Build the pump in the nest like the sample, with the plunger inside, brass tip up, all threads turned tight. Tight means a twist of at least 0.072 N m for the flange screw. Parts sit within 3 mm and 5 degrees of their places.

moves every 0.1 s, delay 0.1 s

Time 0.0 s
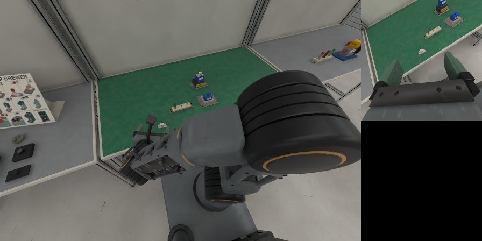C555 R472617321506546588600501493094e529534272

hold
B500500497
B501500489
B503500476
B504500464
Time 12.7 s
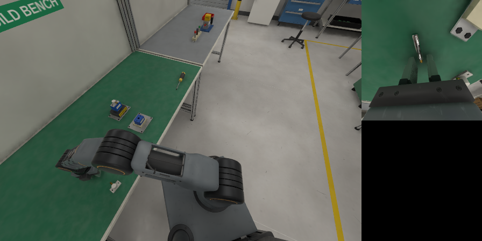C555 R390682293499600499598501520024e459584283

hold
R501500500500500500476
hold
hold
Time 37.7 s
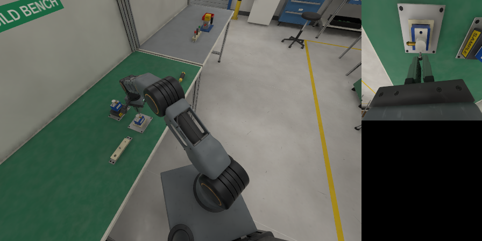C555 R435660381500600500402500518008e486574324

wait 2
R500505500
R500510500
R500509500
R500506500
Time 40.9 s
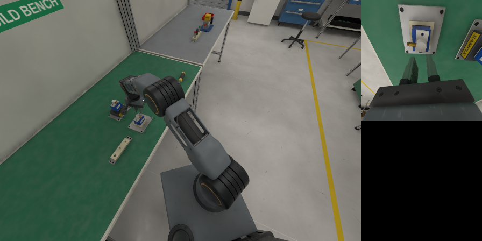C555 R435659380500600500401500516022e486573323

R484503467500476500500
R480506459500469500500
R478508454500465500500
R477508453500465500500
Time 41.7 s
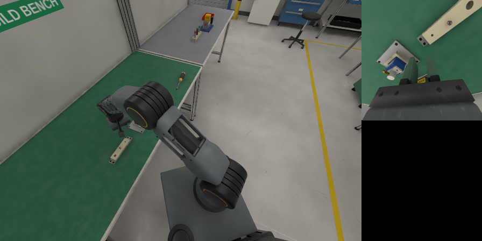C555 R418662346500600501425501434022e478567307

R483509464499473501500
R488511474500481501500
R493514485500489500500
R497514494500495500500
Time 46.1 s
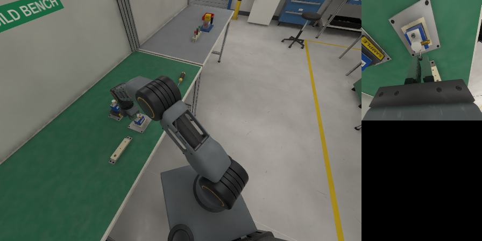C555 R429660366500600500582500443008e483569316

hold
hold
hold
R500505500
R499509501
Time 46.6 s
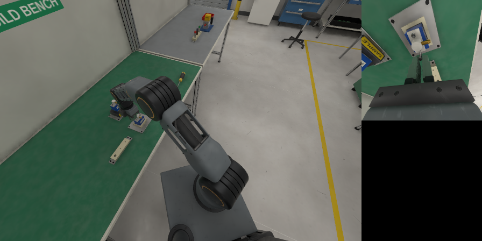C555 R429660366500600500582500443008e483569316

R499509501
R500506500
R501505499
R501505499
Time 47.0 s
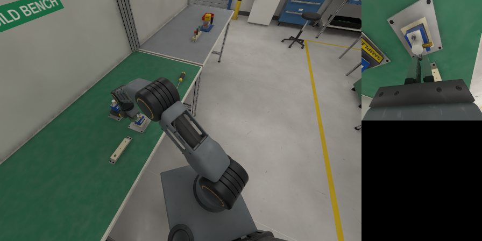C555 R429663366500600500582500443008e483571317

R500505500
R500504500
R500503500
hold
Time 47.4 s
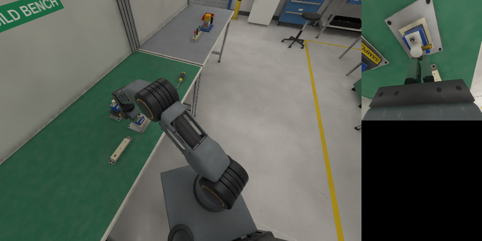C555 R429665366500600500582500443008e482571317

hold
hold
R500502500
R500504500
R500505500
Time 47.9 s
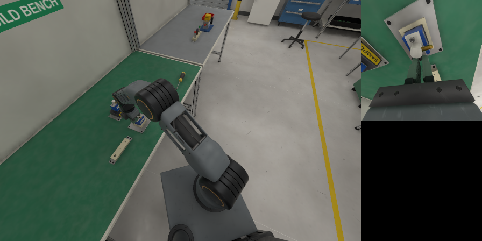C555 R429666366500600500582500443008e482572318

R500504500500500500511
hold
hold
hold
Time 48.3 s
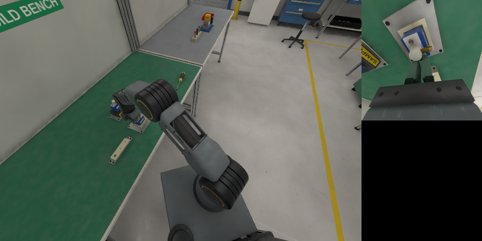C555 R429668366500600500582500443008e481573318

hold
hold
R501498500500500500481
R501491500
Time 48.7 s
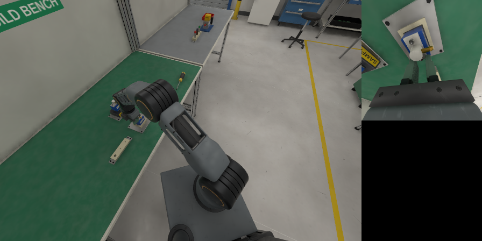C555 R429668366500600500582500443019e482573318

R500482500
R500476500501501501500
R500474500501504501500
R501477499501512502500
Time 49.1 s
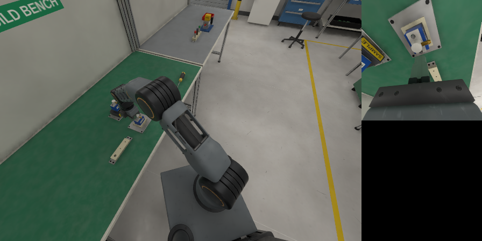C555 R429660366499600500581501442000e483569316

R502483498502521503500
R504485497503532505500
R506484495503540508500
R507482494503544510500
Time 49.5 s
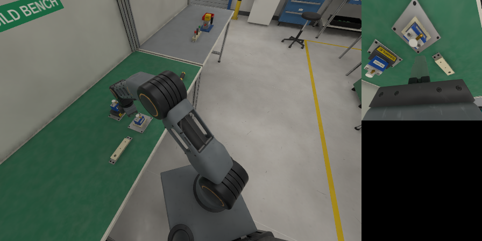C555 R431651364492600506547509412000e489560311

R508482494502545510500
R508483493500545511500
R509484492499545513500
R509485491498543514500
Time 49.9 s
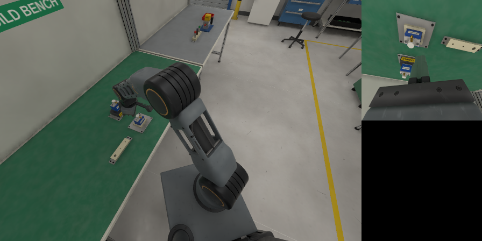C555 R434644362484598515488513402000e494553306

R509487491497540513500
R508493493497531511500
R506499495498521508500
R503507498499512504500
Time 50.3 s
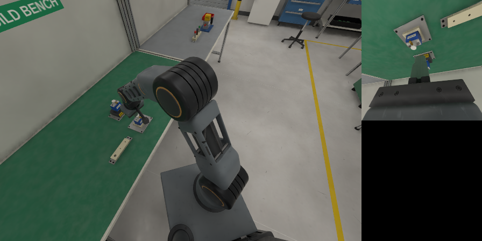C555 R437640358475594523436501423000e501545300

R501511499499505501500
R500509499
hold
R500500500
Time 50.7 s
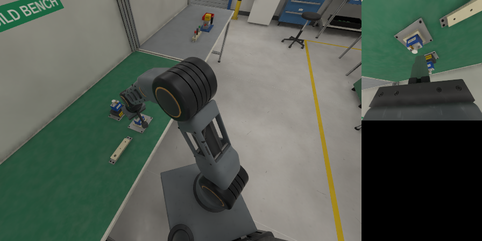C555 R438643358475594523432500426000e501546300

hold
hold
B502500496
B506500488
B511500479
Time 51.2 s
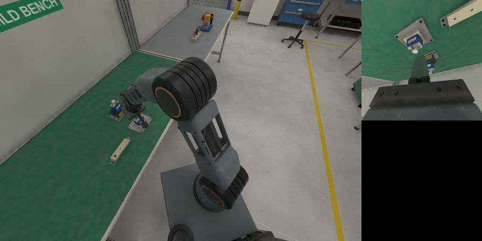C555 R438643358475594523433500426000e500546300

B515500470
R501500501 B519499463
R501500501 B523499455
B527499449
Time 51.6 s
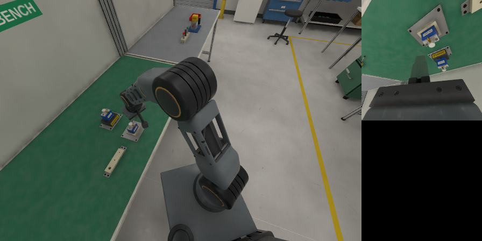C555 R438643358475594523433500426000e500546299

B531498443
B534498437
R501500501 B536498433
B538497428
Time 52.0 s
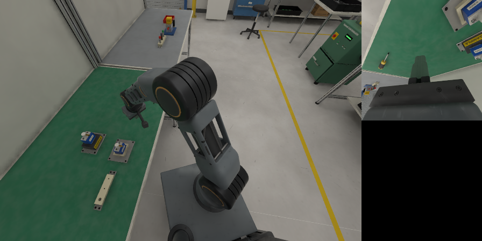C555 R438643358475594523433500426000e500546298

R501500501500501501500 B540497424
B543497422
R500500501500500500500 B543497421
R500500500 B544496417
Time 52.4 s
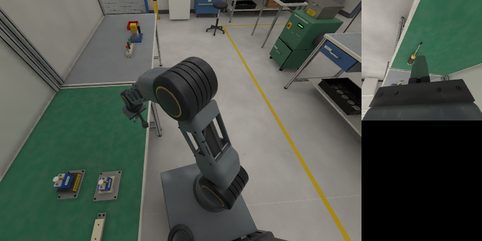C555 R438643358475594523432500427000e501546301

R501500500 B544496418
B544496420
B543496421
B541497424
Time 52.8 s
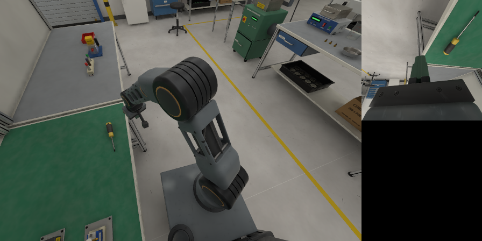C555 R438643358475594523432500427000e500546297

B540497428
B539497429
B536497432
B533497440
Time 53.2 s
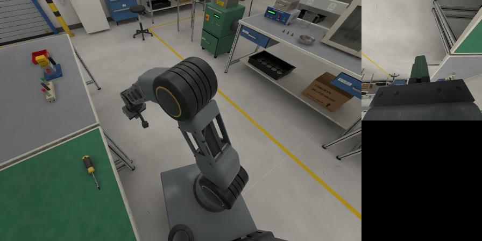C555 R438644358475594523432500427000e500546297

R500499498 B530498446
B527498452
B523498458
B519498465
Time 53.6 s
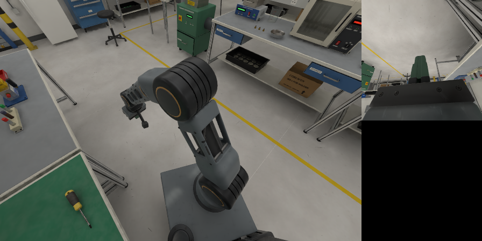C555 R438643358475594523432500427000e501546300

B515499474
B510499481
R499500499 B506499488
R499499498
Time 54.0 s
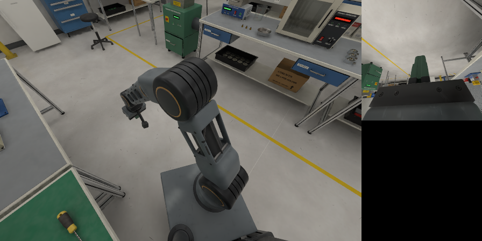C555 R438644358475594523432500427000e501546300

B501499501
B501499509
B503499517
B504499525
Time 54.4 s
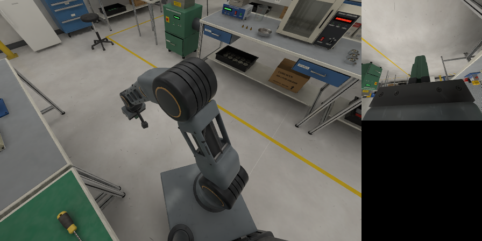C555 R438643358475594523432500427000e501546301

B506499532
R500500499500499500500 B507499539
B508499546
R499500500 B509499552
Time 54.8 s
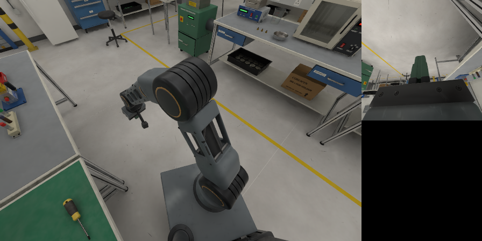C555 R438643357475594523433500426000e501546300

B510500559
B511500564
R500500499 B512500570
B513500574
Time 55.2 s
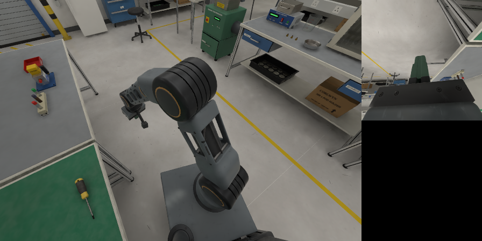C555 R437643357475594523433500426000e500546300

B513500579
B514500583
B515500586
R500500500 B516501589
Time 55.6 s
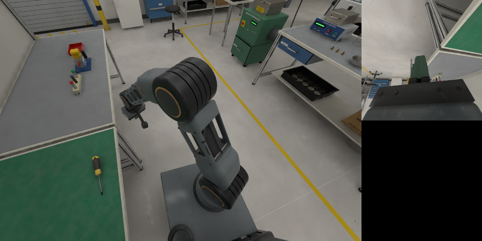C555 R437643357475594523433500426000e502546301

B516501592
B516501593
B516501592
R500500500 B516501592
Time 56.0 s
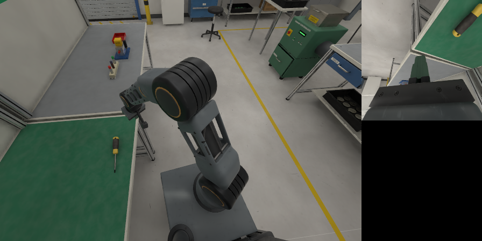C555 R437643357475594523433500426000e502546301

B516501591
B516501591
B515501589
B515501586
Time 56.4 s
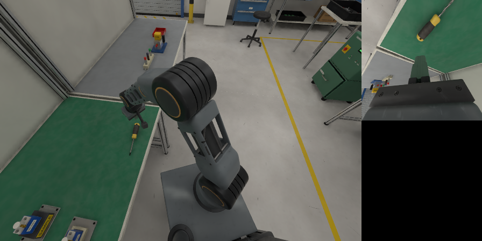C555 R437643357475594523433500426000e502546301

B515501582
B514501580
B513501576
B513501571
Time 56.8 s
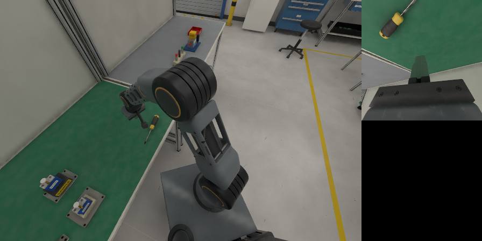C555 R437643357475594523433500426000e502546301

B512501565
B510501559
B509501553
R501500500 B509501546
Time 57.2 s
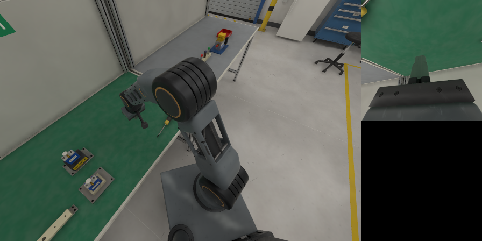C555 R437643357475594523433500426000e500546301

R501500501 B508500540
B506500533
B505500526
R501500501 B504500518
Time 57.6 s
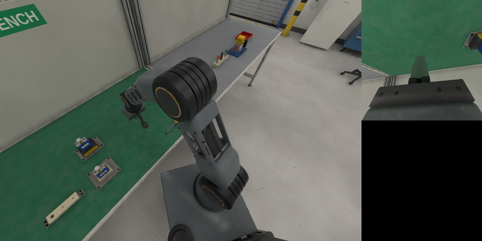C555 R437643357475594523433500426000e501546301

B502500511
hold
hold
hold
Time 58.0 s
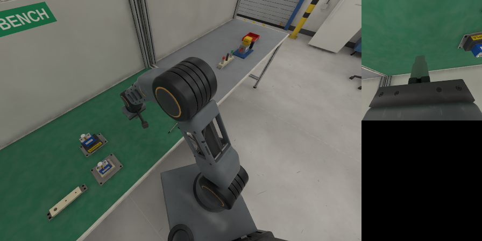C555 R438643358475594523433500426000e500546301

R505504507497504499540 B500500500
R512508513492510497540
R519514522487516496540
R525517527483521495540
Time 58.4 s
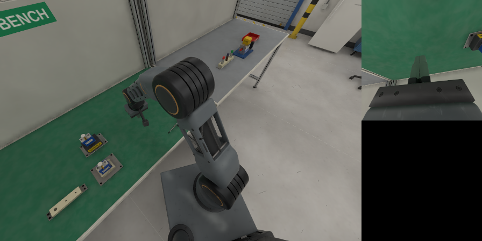C555 R441646362479596517426496433004e500548303

R531519529480525495540
R534519528479526495540
R537519526477526496532
R537517524476526497500
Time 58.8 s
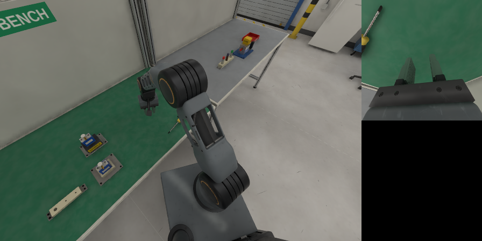C555 R455654374489599493406487468039e500557317

R539515522475526497500
R541513521474525498500
R542511518473524500500
R543508516473523502500
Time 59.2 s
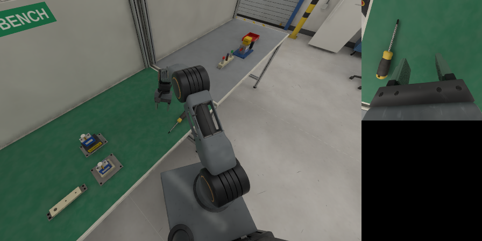C555 R472660384483590461402486511058e506571333

R544505514474521503500
R545503511475519504500
R544501509476517505500
R542500507479514505500
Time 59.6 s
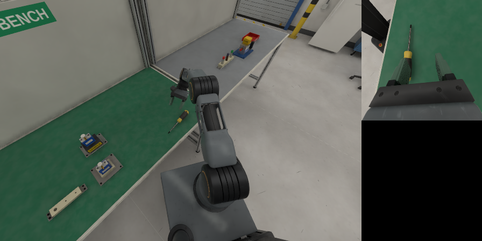C555 R492662389463568437411493545058e519587345

R534502504484510504500
R524505501488507504500
R513510500
R506513500498501501500
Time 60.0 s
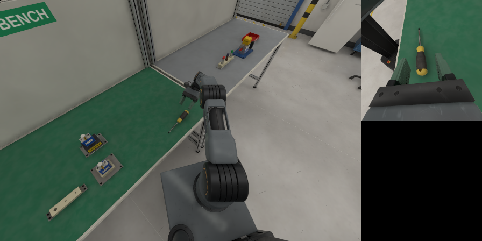C555 R505664391449551430419499558058e530601350

R501509500499500500500
R500504500
hold
hold
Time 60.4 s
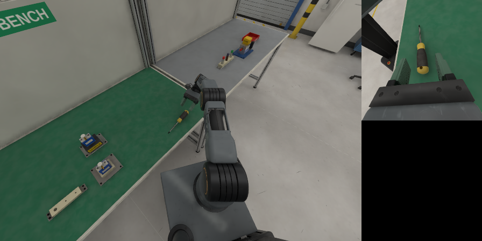C555 R506667391449550430419500558058e532605350

hold
R500501500
hold
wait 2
R497505494
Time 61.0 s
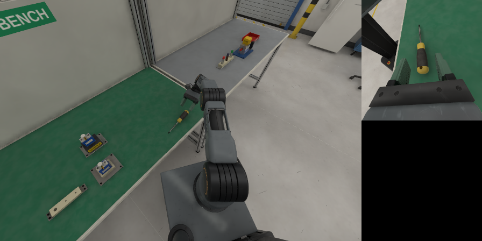C555 R506667391449550430419500558058e531606350

R494511489
R493516486500501500500
R494519488
R496518492
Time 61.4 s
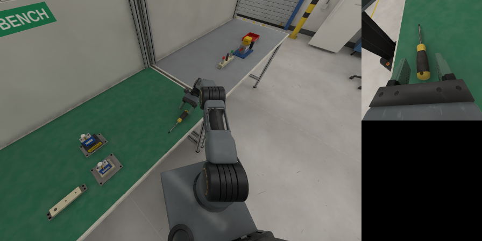C555 R503674386449550430419500559058e530603350

R498515497
R500509499
hold
hold
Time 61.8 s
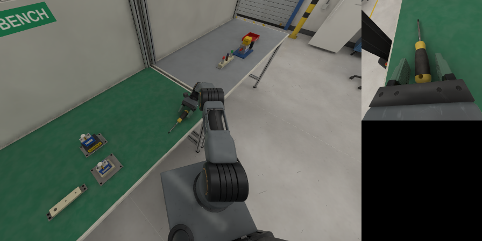C555 R503678385449550430419500559058e530606350

R500500500500500500460
R500500500500500500460
R500500500500500500460
R500500500500500500460
R500500500500500500460
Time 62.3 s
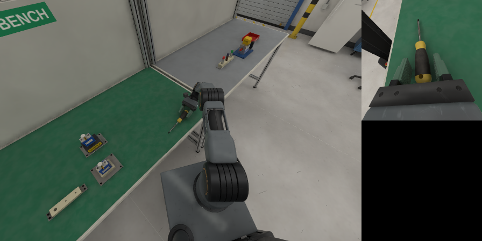C555 R503678385449550430419500559046e530606350

R500500500500500500463
hold
hold
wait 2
R500490500
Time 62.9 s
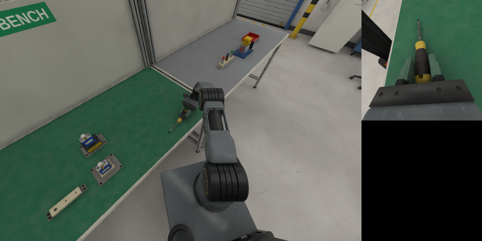C555 R503678385449550430419500559033e530606350

R499481500501499500500
R494479500504495503500
R487482499507491507500
R476484498513484513500
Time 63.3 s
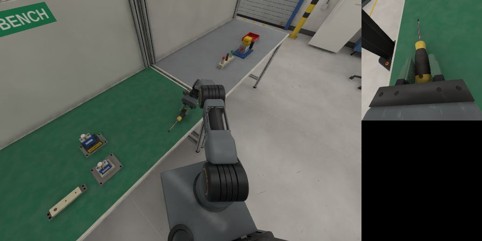C555 R502672385450551430418497557033e529600350

R467485497517477518500
R462485495519472520500
R460484493520470522500
R459482491519469524500
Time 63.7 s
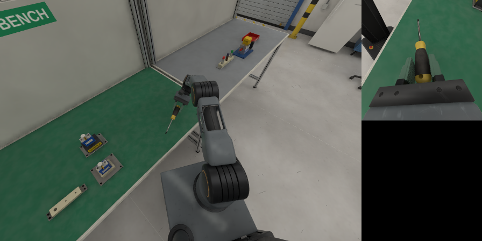C555 R489665384460557428409466524033e520594347

R459483489518469524500
R459483487517468524500
R459482485516466524500
R460482484515466525500
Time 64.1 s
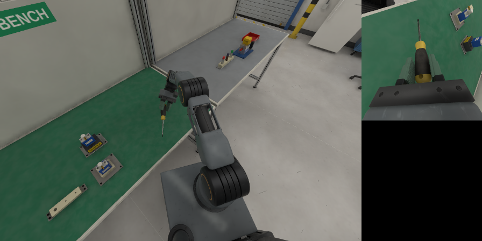C555 R471658379473565429429437469033e508587343

R460482482514466525500
R461482480513465524500
R461482478512464524500
R462482476511463524500
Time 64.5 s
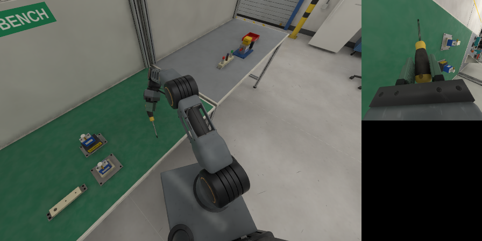C555 R453650371485572433482431430033e498581336

R462482474511462525500
R463484472510462524500
R464486470509461524500
R466488469508461523500
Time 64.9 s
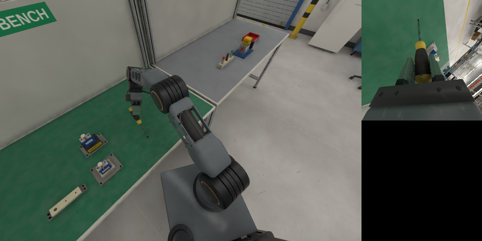C555 R434642358495580440555452431033e487575324

R467489467507460523500
R469489466506460522500
R472490467506462521500
R478493472504469517500
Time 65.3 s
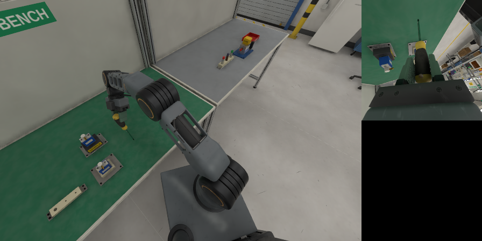C555 R420637343501585448596484476033e481570315

R485499479503477512500
R491507489502487507500
R496513495501494503500
R500515499
